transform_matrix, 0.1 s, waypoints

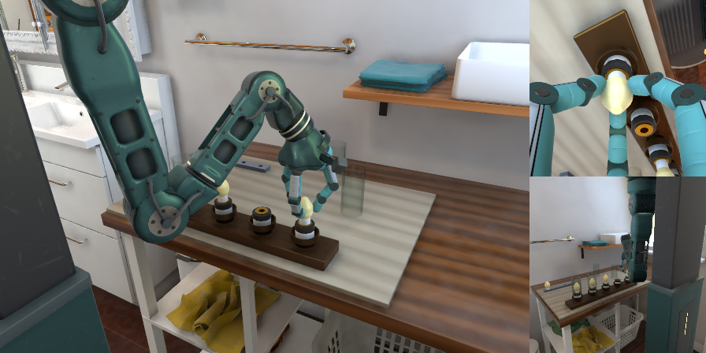R 350 -167 123, 0 0 -100, -61 79 0, 24, tips 0 -21 151, 17 10 151, -18 10 151. Base. Camera -256 -492 528, 74 51 -44, 55 -84 -4
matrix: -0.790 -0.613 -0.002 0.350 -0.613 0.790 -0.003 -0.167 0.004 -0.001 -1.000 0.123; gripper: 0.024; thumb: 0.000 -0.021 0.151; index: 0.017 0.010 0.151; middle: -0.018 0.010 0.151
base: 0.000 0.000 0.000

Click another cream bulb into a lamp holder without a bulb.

matrix: -0.785 -0.620 -0.002 0.350 -0.620 0.785 -0.001 -0.167 0.002 0.000 -1.000 0.125; gripper: 0.027; thumb: 0.000 -0.022 0.151; index: 0.019 0.011 0.152; middle: -0.019 0.012 0.151
base: 0.000 0.000 -0.001
